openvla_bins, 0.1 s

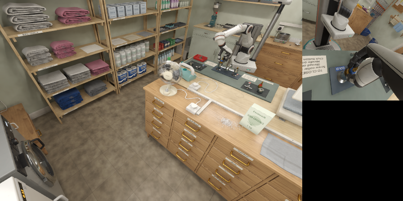R 791 -451 1547, -2 73 69, 99 -6 9, 23, tips 22 43 176, 34 85 177, 8 90 177, -14 61 80, -31 60 72. Base. Camera 1662, 2 -75 -66

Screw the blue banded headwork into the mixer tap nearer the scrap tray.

128 128 128 128 128 128 15 128 128 128 128 128 128 128 128 128 128 128 128 128 128 128 128 128 128
